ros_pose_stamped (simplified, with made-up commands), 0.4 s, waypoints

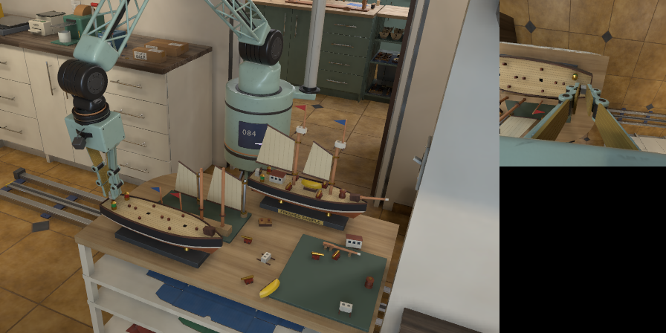R 805 -311 942, -14 4 -99, -28 -96 0, 16. Base. Camera 1814 217 1635, -87 -12 -49, -16 99 4
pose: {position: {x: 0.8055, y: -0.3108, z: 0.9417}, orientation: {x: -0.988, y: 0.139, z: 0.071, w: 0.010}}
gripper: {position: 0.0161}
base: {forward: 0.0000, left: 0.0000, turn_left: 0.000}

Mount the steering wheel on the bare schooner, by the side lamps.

pose: {position: {x: 0.8053, y: -0.3121, z: 0.9390}, orientation: {x: -0.988, y: 0.138, z: 0.068, w: 0.011}}
gripper: {position: 0.0000}
base: {forward: 0.0000, left: 0.0006, turn_left: 0.000}
